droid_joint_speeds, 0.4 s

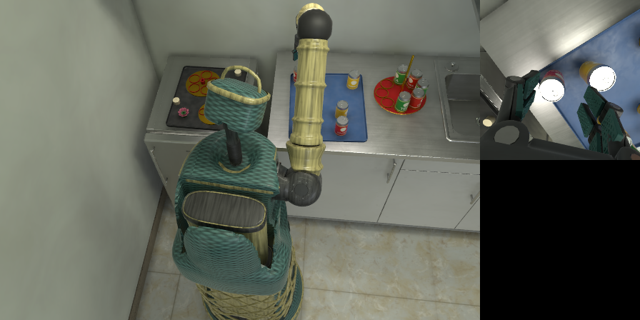R joints 138 -2 7 89 -5 -49 51, 825 -135 138, 1 -1 -100, -65 -76 0, 72. Torso joints 654. Base. Camera -691 -262 1602, 52 18 -83, 21 -98 -8

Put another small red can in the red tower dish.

[0.00, -0.03, 0.04, 0.00, 0.02, -0.01, 0.01, 0.36, 0.000, 0.000, 0.000, 0.000]
